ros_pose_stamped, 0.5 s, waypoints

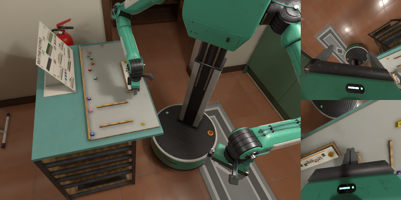R 311 -319 80, 0 0 -100, 86 52 1, 2. L 630 246 303, 0 0 -100, 0 -100 0, 110. Base. Camera 1039 115 1063, -57 -26 -78, -48 87 6
right_pose: {position: {x: 0.3110, y: -0.3188, z: 0.0802}, orientation: {x: 0.491, y: 0.871, z: 0.003, w: 0.001}}
right_gripper: {position: 0.0024}
left_pose: {position: {x: 0.6296, y: 0.2455, z: 0.3031}, orientation: {x: -1.000, y: 0.001, z: 0.001, w: 0.002}}
left_gripper: {position: 0.1100}
base: {forward: 0.0000, left: 0.0000, turn_left: 0.000}

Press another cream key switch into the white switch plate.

right_pose: {position: {x: 0.2255, y: -0.3877, z: 0.0754}, orientation: {x: 0.691, y: 0.723, z: -0.002, w: -0.003}}
right_gripper: {position: 0.0002}
left_pose: {position: {x: 0.6295, y: 0.2455, z: 0.3031}, orientation: {x: -1.000, y: 0.001, z: 0.001, w: 0.002}}
